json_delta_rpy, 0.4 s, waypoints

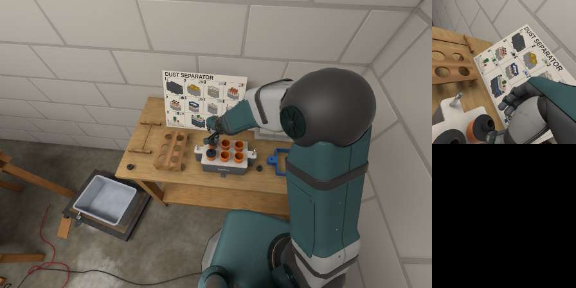R 422 367 171, 0 0 -100, 72 69 0, 40, tips 15 20 125, 21 74 125, 4 74 125. Base. Head 21 58. Camera 3 197 826, 49 19 -85, 35 -94 0

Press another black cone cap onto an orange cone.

{"arm": {"position": {"x": 140.0, "y": -45.9, "z": 73.2}, "rotation": {"roll": 0.0, "pitch": 0.3, "yaw": -12.4}, "grip": 0.43, "thumb": {"thumb_x": 0.1, "thumb_y": -1.1, "thumb_z": -0.1}, "index": {"index_x": 0.0, "index_y": 0.8, "index_z": 0.0}, "middle": {"middle_x": 0.0, "middle_y": 0.8, "middle_z": 0.0}}}
